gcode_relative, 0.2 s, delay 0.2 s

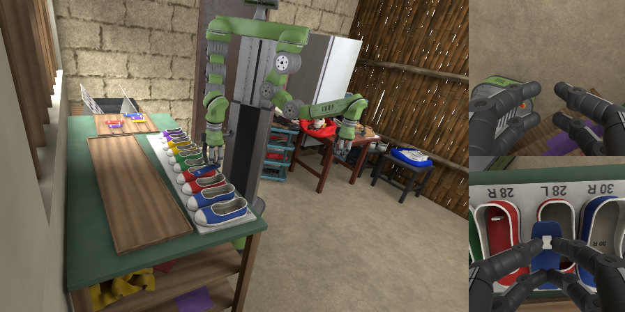R 611 58 910, -1 2 -100, 65 76 1, 5, tips 19 -10 146, 18 11 146, -18 5 145, -18 -5 145. L 196 558 934, 0 1 -100, 96 27 1, 12, tips 18 15 147, 18 -14 147, -18 -14 147, -18 14 147. Base. Camera 1478 424 1420, -85 -27 -44, -36 92 13

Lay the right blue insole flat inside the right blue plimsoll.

T1 G91 G1 X2.4 Y3.6 Z-1.7 A-0.2 B0.1 C0.0 S0.0
T2 G91 G1 X1.8 Y3.5 Z-2.6 A-0.2 B0.1 C0.0 S12.8
M100 (base) 23.3 30.7 -0.1
